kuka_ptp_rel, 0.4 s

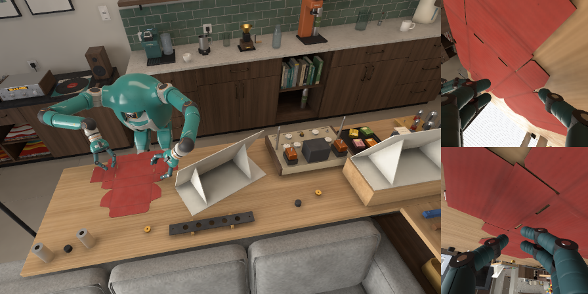R joints 125 59 -77 105 73 -62 -53, 619 -15 920, 54 34 -77, -66 74 -14, 17, tips 0 -17 146, 12 17 147, -12 16 147. L joints 119 66 -85 43 -32 89 50, 660 257 922, -1 -73 -69, 69 49 -53, 68, tips 0 43 145, 12 -42 146, -12 -42 146. Torso joints 326. Base. Camera 1511 638 1854, -73 -5 -68, 0 100 -7

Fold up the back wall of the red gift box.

R: PTP_REL {A1 4.57, A2 -6.00, A3 0.41, A4 13.12, A5 -4.07, A6 -8.24, A7 19.22}
R: GRIP(16.4)
L: PTP_REL {A1 -0.48, A2 -2.54, A3 0.35, A4 -4.40, A5 0.68, A6 1.84, A7 -1.62}
L: GRIP(69.0)
